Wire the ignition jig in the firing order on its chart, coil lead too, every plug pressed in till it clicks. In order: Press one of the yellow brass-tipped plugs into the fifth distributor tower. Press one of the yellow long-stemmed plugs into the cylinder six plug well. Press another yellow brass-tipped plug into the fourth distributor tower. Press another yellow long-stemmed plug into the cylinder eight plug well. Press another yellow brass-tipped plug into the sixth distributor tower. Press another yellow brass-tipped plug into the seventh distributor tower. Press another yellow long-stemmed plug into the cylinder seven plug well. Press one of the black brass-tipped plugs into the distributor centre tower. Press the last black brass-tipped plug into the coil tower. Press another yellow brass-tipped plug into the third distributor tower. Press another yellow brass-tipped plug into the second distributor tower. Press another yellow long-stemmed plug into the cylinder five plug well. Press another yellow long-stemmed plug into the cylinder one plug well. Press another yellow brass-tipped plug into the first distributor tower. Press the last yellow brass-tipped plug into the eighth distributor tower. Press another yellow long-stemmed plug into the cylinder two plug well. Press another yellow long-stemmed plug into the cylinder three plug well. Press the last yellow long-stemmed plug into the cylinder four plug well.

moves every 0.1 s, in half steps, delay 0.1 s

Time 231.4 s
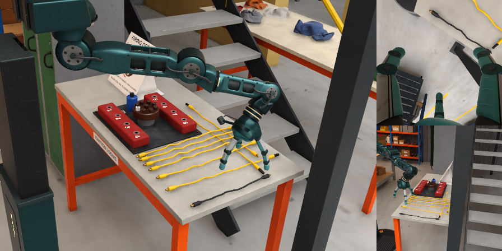C531 R560714567500600500582500557148t500416653i573542653m427542653e511636574

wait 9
R499502498
R495516487503494503500t500506500i495497500m505497500
R489532472508486506500t500512500i490494500m510494500
R480550456513478509500t500511500i490494500m510494500
R476556448515474509500t500509500i491495500m509495500
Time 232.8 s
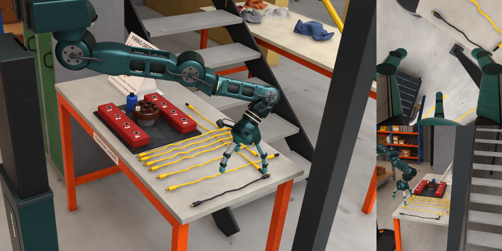C531 R558717565498600502580501561139t500422653i567539653m433539653e511639572

R482540461510480506500t500506500i491495500m509495500
R492514486t500505500i491495500m509495500
Rt500505500i491495500m509495500
Rt500507500i491495500m509495500
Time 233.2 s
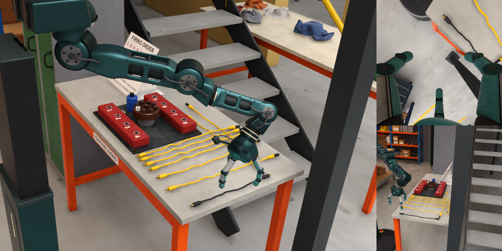C531 R555724557492599509571499571114t500432653i556532653m444532653e511642567

R501500502t500508500i491495500m509495500
Rt500508500i490494500m510494500
Rt500508500i490494500m510494500
Rt500508500i490494500m510494500
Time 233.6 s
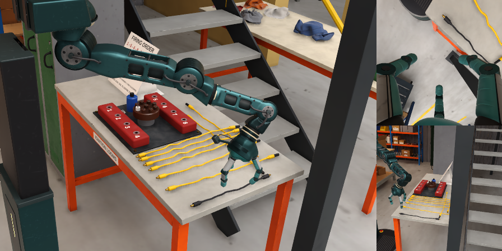C531 R555724558493599508571499571092t500441653i545526653m455526653e511642567

Rt500508500i489494500m511494500
Rt500509500i489494500m511494500
Rt500512500i489494500m511494500
Rt500512500i489493500m511493500
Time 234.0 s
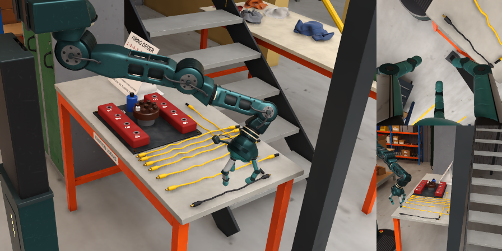C531 R555724558493599508571499570066t500452653i533519653m467519653e511642567

Rt500513500i495497500m505497500
Rt500513499i494497499m506497499
Rt500513499
Rt500506498i489494496m511494496
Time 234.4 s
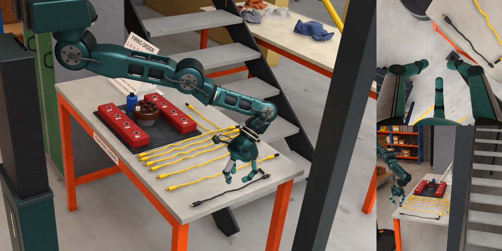C531 R555724558493599508571499570041t500468653i524514653m476514653e511642567

Rt500501500i498499500m502499500
Rt500501500i499499500m501499500
R499502498t500511497i490494495m510494495
R498506494502498501500t500500501i502501501m498501501
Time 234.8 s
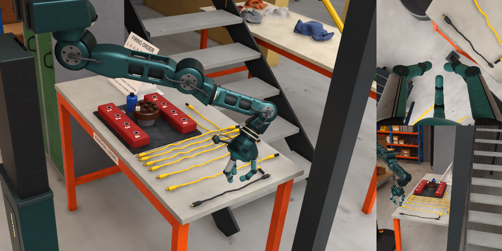C531 R555724558493599508571499570029t500474652i518510652m482510652e511642567

R497512490504494501500t500501500i499500500m501500500
R494518485507490502500t500497502i507504503m493504503
R492524477507488504500
R486530471509486504500
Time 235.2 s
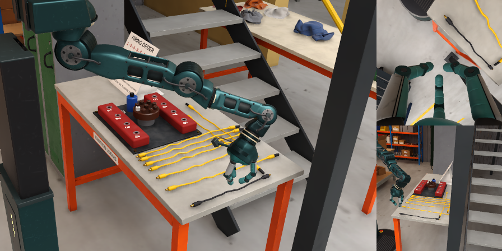C531 R554727556491599511568498573024t500477652i517510651m483510651e510645565

R480534464512482505500e481556474
R475536459514478505500e474566472
R465542453514476507500e463578470
R456542452514476507500e459574469
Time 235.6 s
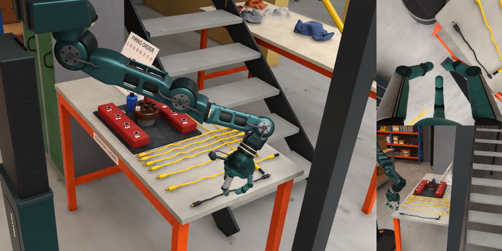C531 R550733549486597517559494581029t500477652i520511652m480511652e506657560

R445542448514474507500
R434540447514472507500
R424538448515470509500
R414534448515470509500
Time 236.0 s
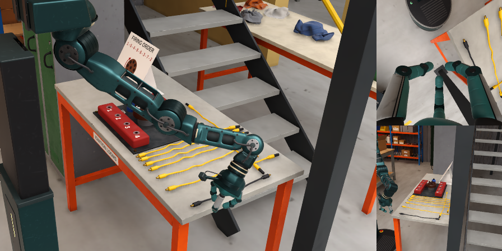C531 R539742539477594524543487589029t500477652i520511652m480511652e496674554

R404528451513470511500
R397524455513470511500
R394518459511470512500
R394514466511472512500
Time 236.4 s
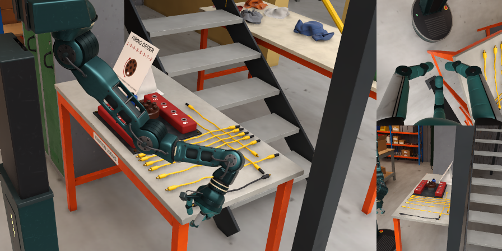C531 R520748529465590528525480595029t500477652i520511652m480511652e482689550

R395508472509472512500
R398502475509474512500
R404498480507478511500
R412496486507480511500
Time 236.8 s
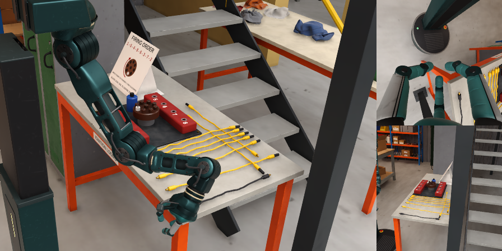C531 R498749522453585526507475596029t500477652i520511652m480511652e466700551

R421496490507482511500
R434494493504486509500
R447494495504490507500
R462494498503492505500
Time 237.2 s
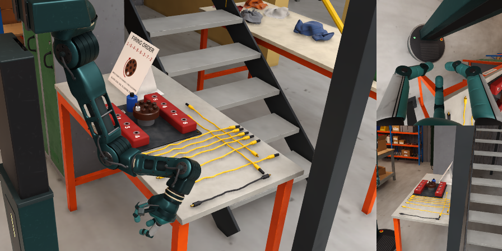C531 R481748519445580523497470596029t500477652i520511652m480511652e454706554

R477496498501494504500
hold
R498500501
hold
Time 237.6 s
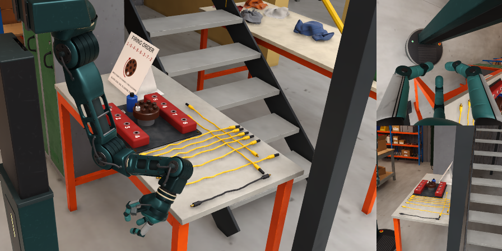C531 R475747519442579522494469595029t500477652i520511652m480511652e451707555

hold
hold
B500500503
B500500511
B501500522
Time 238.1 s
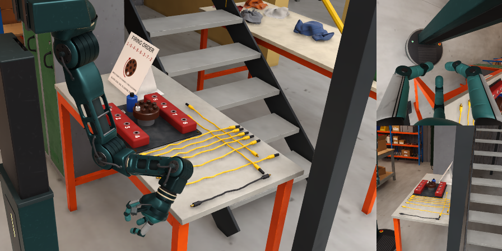C531 R475747519442579521494469595029t500477652i520511652m480511652e451707555

B501500533
B501500543
B501500552
B502500560
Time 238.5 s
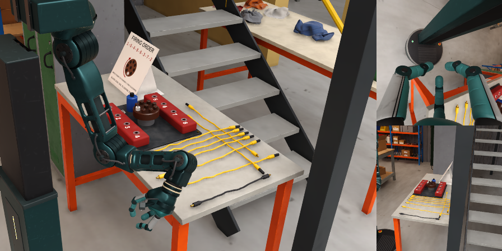C531 R479747526440579516484469594029t500477652i520511652m480511652e451707559

B502500567
R501500502 B502500573
B502500578
B502500582
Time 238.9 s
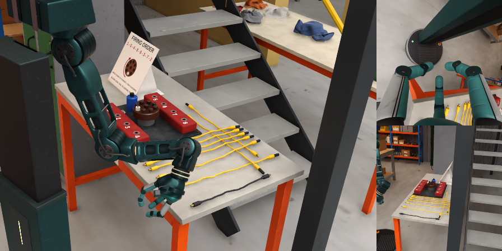C531 R485747541438579504466469589029t500477652i520511652m480511652e451707567

B502500584
B503500585
B503500585
B502500583
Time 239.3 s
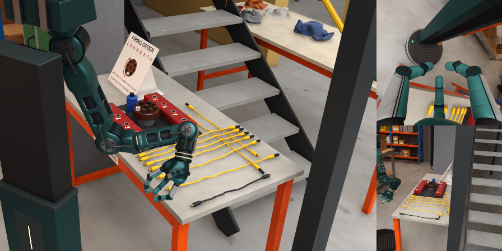C531 R487747560439579489446469578029t500477652i520511652m480511652e448707577

B502500580
B502500576
B502500570
B502500563
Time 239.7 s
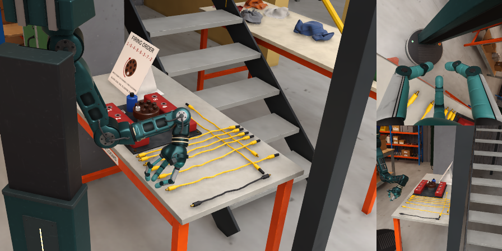C531 R485747578443579475430469564029t500477652i520511652m480511652e443707586

B502500555
B501500546
B501500536
B501500526
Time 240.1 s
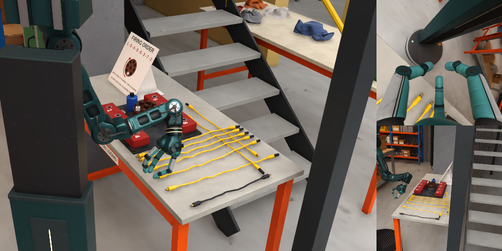C531 R482747590448579467421469553029t500477652i520511652m480511652e438707591

R501500498 B501500516
R501500498 B502500506
B509500501
B521500499
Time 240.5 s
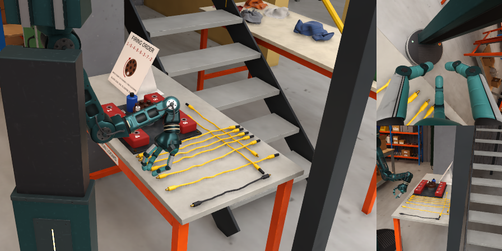C531 R481747593449579465419469549029t500477652i520511652m480511652e437707593

B535500500
B547500500
B556500501
B563500501
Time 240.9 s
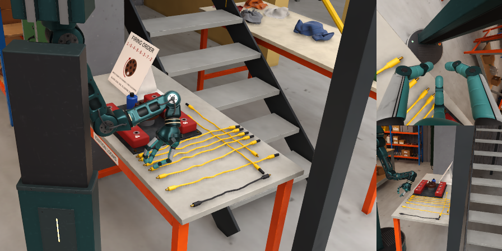C531 R481747607449579465419469549029t500477652i520511652m480511652e437707606

B566500501
B565500501
B561500500
B555500500
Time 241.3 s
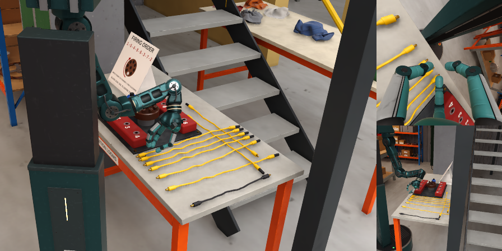C531 R481747635449579465419469549029t500477652i520511652m480511652e437707632

B546500500
B533500501
B520500500
hold
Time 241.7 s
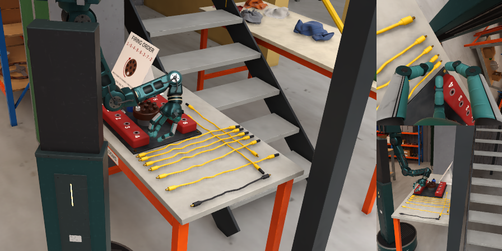C531 R481748653449578464419470549029t500477652i520511652m480511652e437707652

hold
hold
hold
hold
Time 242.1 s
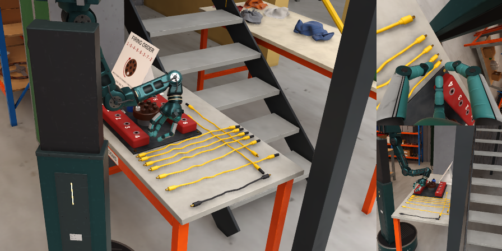C531 R481747652449579465419469549029t500477652i520511652m480511652e437707653

hold
hold
hold
hold
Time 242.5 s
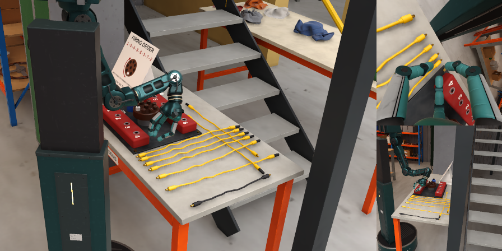C531 R481748653449579465419469549029t500477652i520511652m480511652e437707653

hold
R495522489500504500500
R492540479500506500500
R492534479
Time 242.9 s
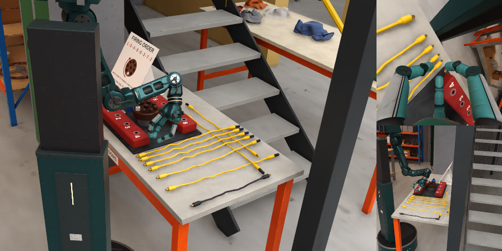C531 R480750651448579466420469551029t500477652i520511652m480511652e437707653

R497514490
hold
hold
hold
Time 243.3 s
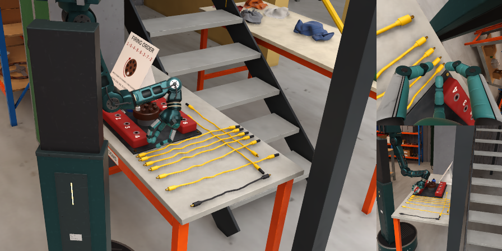C531 R480753649448579466420469552029t500477652i520511652m480511652e435708651

hold
R493508496505500495500
R483520492509500487500
R474532488515498478500
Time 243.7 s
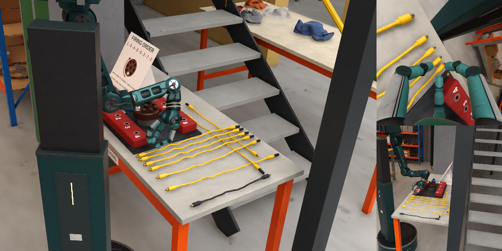C531 R479755649450581468419470551029t500477652i520511652m480511652e434708651

R469538485518498473500
R467540486520496472500
R470538487518496473500
R479534491511498480500
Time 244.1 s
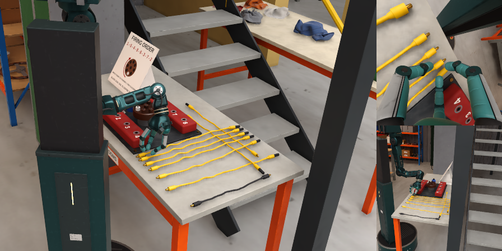C531 R473763647467592478414480546029t500477652i520511652m480511652e419712644

R488530493506500490500
R495526497503500497500
R497522497
R498516499
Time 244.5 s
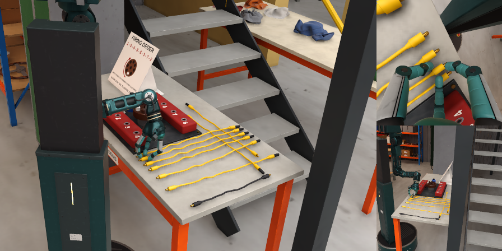C531 R471768646473595482412483545029t500477652i520511652m480511652e410712640

R498510499
Rm498501501
R496506499m497502502
Rm496502502
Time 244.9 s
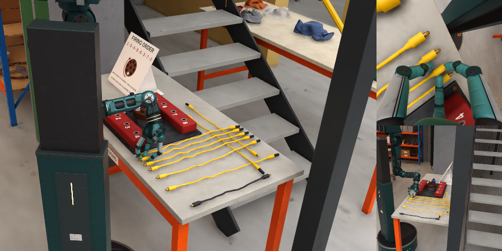C531 R471770645473595483412484545027t500477652i520511652m483510651e409712640

Rt500505500i496498500
hold
Rt500505500m496502502
Rt500504500i496498500
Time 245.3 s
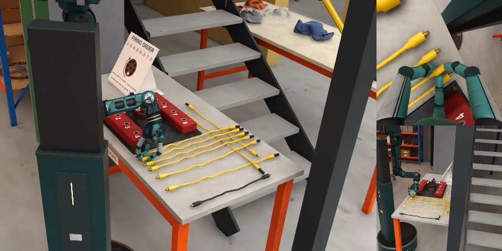C531 R471770646473595483412483545022t500482652i517510652m483510651e409712640

Rt500501500i499499500m498501501
Rt500504498i494496497m504498499
hold
Rt500504498i493496497m505497499
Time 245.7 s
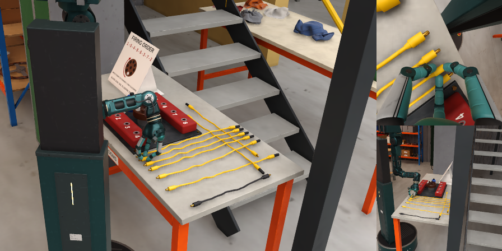C531 R471770645473595483412483545017t500485651i515509652m484509651e409712640

hold
hold
R493502496498500501500
R479498491495500505500
